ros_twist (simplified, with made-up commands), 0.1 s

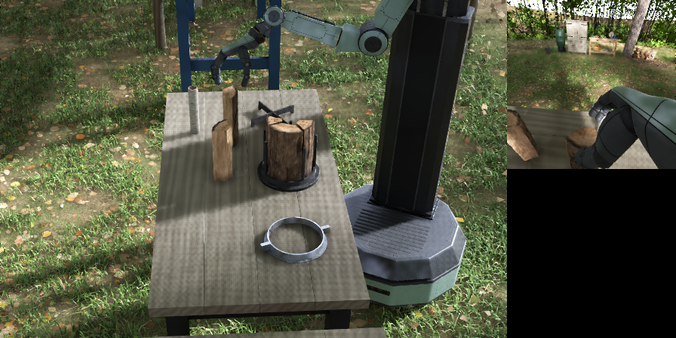R 364 -563 239, 49 11 -86, 21 -98 -1, 72, tips 20 10 149, 27 101 150, 5 102 150, -16 102 145. Base. Camera 2267 369 1412, -74 -33 -59, -41 91 0

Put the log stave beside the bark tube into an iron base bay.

twist: {linear: {x: 0.022, y: 0.003, z: -0.102}, angular: {x: -0.08, y: -0.03, z: 0.00}}
gripper: {position: 0.073}
thumb: {thumb_x: 0.000, thumb_y: 0.000, thumb_z: 0.000}
index: {index_x: 0.000, index_y: 0.000, index_z: 0.000}
middle: {middle_x: 0.000, middle_y: 0.000, middle_z: 0.000}
ring: {ring_x: 0.000, ring_y: 0.000, ring_z: 0.000}
cmd_vel: {linear: {x: 0.000, y: 0.000}, angular: {z: 0.00}}
